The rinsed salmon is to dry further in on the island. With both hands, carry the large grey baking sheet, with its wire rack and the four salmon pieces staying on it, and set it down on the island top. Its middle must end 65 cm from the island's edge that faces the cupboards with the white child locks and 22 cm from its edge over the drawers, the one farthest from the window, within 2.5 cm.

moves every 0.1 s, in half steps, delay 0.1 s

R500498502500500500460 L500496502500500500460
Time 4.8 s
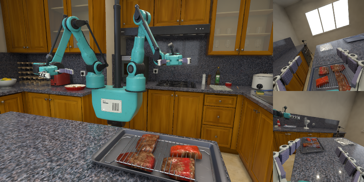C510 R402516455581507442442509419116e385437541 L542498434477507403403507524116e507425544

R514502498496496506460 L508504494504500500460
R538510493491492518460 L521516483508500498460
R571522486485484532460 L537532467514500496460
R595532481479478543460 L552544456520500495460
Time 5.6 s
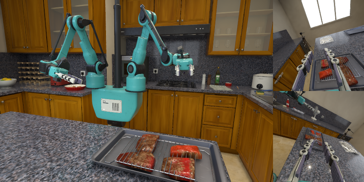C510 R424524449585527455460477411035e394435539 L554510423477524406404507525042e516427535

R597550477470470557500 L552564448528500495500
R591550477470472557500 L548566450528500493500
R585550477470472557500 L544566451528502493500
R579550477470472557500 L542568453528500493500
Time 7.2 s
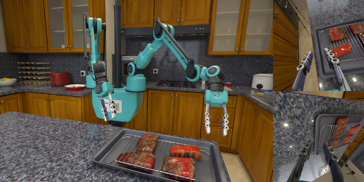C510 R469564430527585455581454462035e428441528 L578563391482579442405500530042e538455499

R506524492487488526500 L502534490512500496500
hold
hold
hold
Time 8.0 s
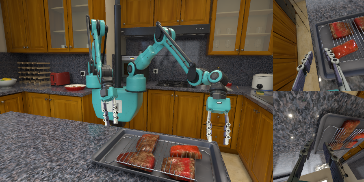C510 R470568429518585450589464471035e433445525 L579569389483583447405500530042e539461494

R498496504 L498494504
R496494504 L498492504
L498492504
hold
hold
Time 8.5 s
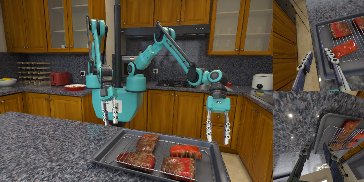C510 R470568429518585450589464471035e433445526 L579568389483583447405500530042e539461494

hold
R498504488 L496502492
R497512472 L493510480500502500500
R498524454498500500500 L491524466
R500532446 L493532460
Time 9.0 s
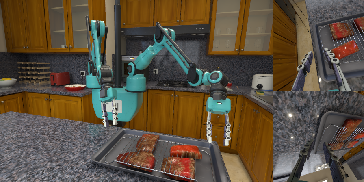C510 R470570426518585450589464471035e433446524 L578570387483583448405500530042e539462493

R502540446 L493540462500502498500
R500542452 L491542466
R499540462 L491540474
R499538472 L491536480
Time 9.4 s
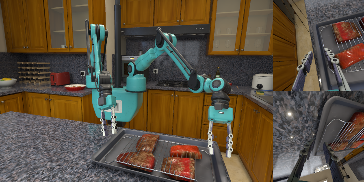C510 R470577416518585450589464472035e434453516 L577577380483584448405500532042e540470488

R501530480 L492530488
R502522488 L494522492
R500512494
L498502500
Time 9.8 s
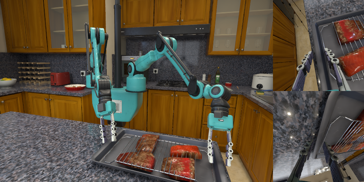C510 R470583412518585450589464472035e435459512 L576583377483584448405500531042e540475485

hold
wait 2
R500496502500500500465 L500496502500500500460
L500496502500500500460
L500494502500500500460
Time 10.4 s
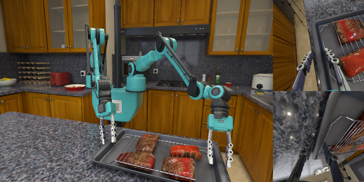C510 R470583412518585450589464472035e436460511 L576584377483584448405500531042e540476485

hold
hold
L498496504498500500460
hold
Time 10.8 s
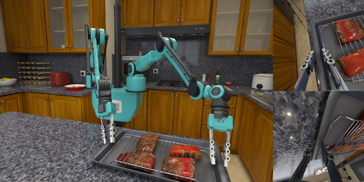C510 R471583412518585450589464471020e436460511 L576583377483584448405500532024e540476485

hold
R504496500 L496496504
R514494498 L486496508
R518488497 L480488509
R518476497 L480476509
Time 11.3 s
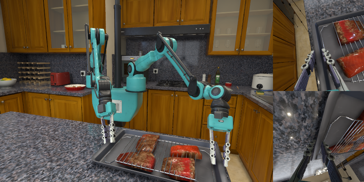C510 R471583412517585450589465470020e436460511 L576583377483583447405500530024e540475485

R516460499 L478460507
R512444502 L472442509
R508438504 L468436511
R502442504 L462440511
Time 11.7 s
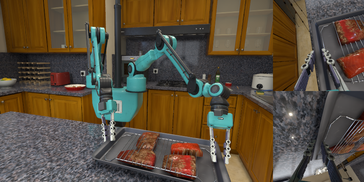C510 R471579411516586451589466470020e435458513 L576580377485584447404501529024e539472486

R504456502 L464454509
R508472502
hold
L478488507
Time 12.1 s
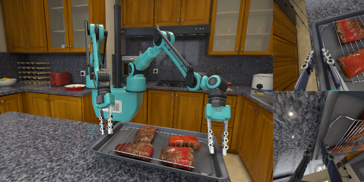C510 R468573412516586451589466470020e433453516 L574573378485584447404501529024e537467488

hold
hold
R500490504 L462488511
R484490509 L443488516
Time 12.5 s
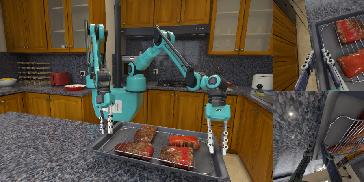C510 R468573412516586451589466470020e433453517 L574573378485584447404501529024e537467489

R463490515 L425488521
R451490518 L413488525
R441490522 L401488527
R431490524 L393488530
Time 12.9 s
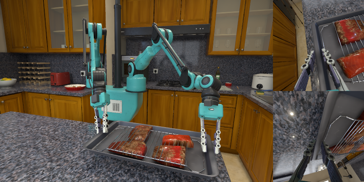C510 R461573414516585451589466470020e430451517 L566573380485584447404501529024e534463489

R421490527 L381488532
R411490529 L371488536
R401492533 L361488539
R393492534 L354490543
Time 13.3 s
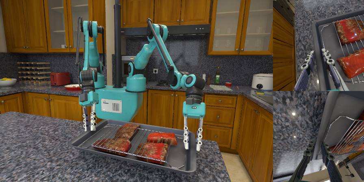C510 R446572418516585450589466470020e423448519 L551573384485583447404502529025e526457491

R389492534 L350490543
R389492534 L350490543
R389492534 L350490545
R389492536 L350490545
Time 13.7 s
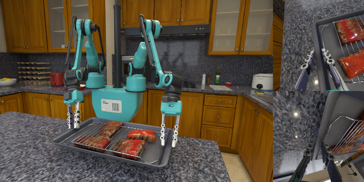C510 R424572424516585451589466470020e413445521 L529573390486583447404502529025e517451492

R389492536 L350490545
R389492536 L350490545
R395492532 L356490543
R401496531 L364494543
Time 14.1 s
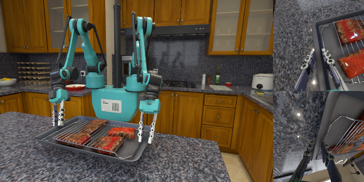C510 R402572431516585450589466470020e402444523 L507573396486583447404502529025e507447494

R413502527 L375500540
R423508525 L387506536
R439518520 L401516533
R453526516 L417524529
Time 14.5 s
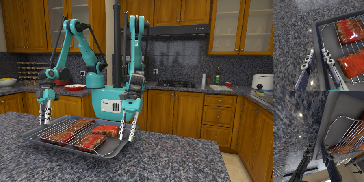C510 R384574436516585450589466470020e393445525 L489574401486583447404502529025e498446495

R472532511 L435530524
R488534506 L451532518
R502528502 L465526515
R508520500 L478520511
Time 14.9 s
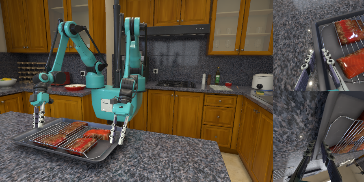C510 R374580438516585450589466470020e387449522 L480580403485583447404502530025e493449491

R506510504 L490508508
R500502506 L500500504
L502498504
R498496504 L502498502
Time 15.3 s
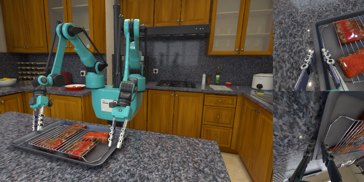C510 R373583439517585450589465470020e385452520 L479583404484583447405501530024e493452489

hold
hold
R500496502500498500518 L502498502500502498520
hold
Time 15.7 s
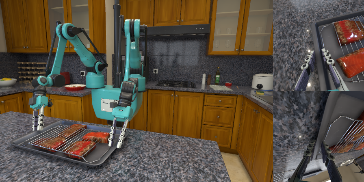C510 R373583439518584449588464471020e385452520 L479583404483583447405500531024e493452488

hold
R500496502500498502500
hold
hold
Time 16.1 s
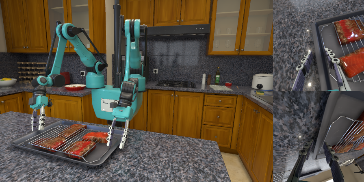C510 R373583439518584450589464471038e384452520 L479584404483583448405500531044e493452488

R498494504 L500494504
R496482508 L500482506
R494466512 L502466510
R491446522 L505446518
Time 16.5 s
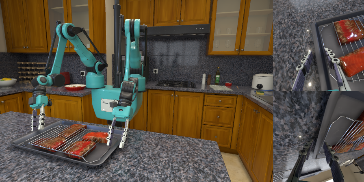C510 R373581439518585450589464471038e385450522 L479582404483584448405501532044e493450490

R491432534 L509430528
R494420552 L514420545
R498416566 L518416557
R504422572 L522422567
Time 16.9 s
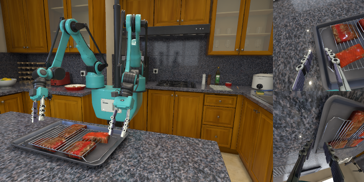C510 R371571445518585450589464471038e387443529 L481571409483584448405500532044e494443498

R508434572 L522434569
R510450564 L520450561
R508464552 L516462549
R507478532 L511476530
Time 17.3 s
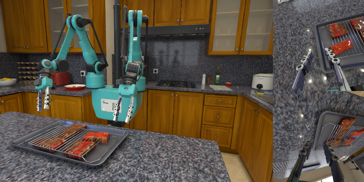C510 R373560457518584450589464471038e392434543 L484560420483583448405501532044e496433513

R503488516
hold
L500498502
hold
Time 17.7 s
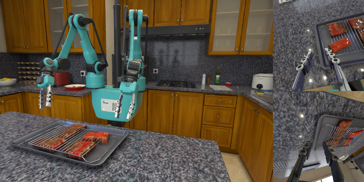C510 R373558460518584450589464471038e394432547 L485559423483583448405500532044e497431517

hold
hold
hold
R502496502 L502498502
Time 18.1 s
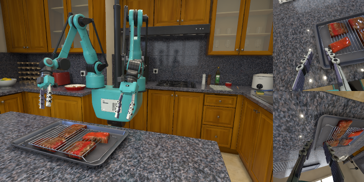C510 R373558460518584450589464471038e394432547 L485559423483583448405501532044e497431517

hold
hold
L502496502
hold
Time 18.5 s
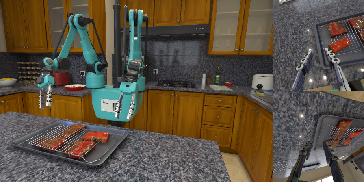C510 R373558460518585450589464471038e394432547 L485559423483583448405501532044e497431517

hold
hold
hold
hold
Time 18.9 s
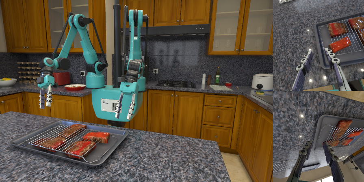C510 R373558460518585450589464471038e394432547 L485559423483583448405501532044e497431517

done
